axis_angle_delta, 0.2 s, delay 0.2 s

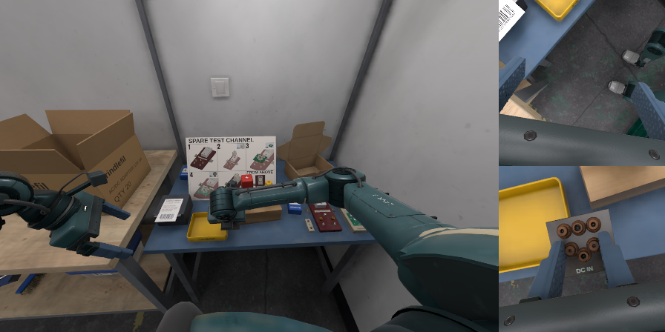R 480 -85 904, 39 -13 -91, -28 -96 1, 34. L 432 182 1042, 10 -44 -89, -98 -22 0, 110. Camera 112 -29 1413, 76 -27 -59, -33 -94 0

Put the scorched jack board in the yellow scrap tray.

right position: 4.5 9.9 -1.3; rotation: 0.70 -0.18 0.69 0.8; gripper: 0.0
left position: 0.0 0.0 0.0; rotation: -0.96 0.21 -0.17 0.1
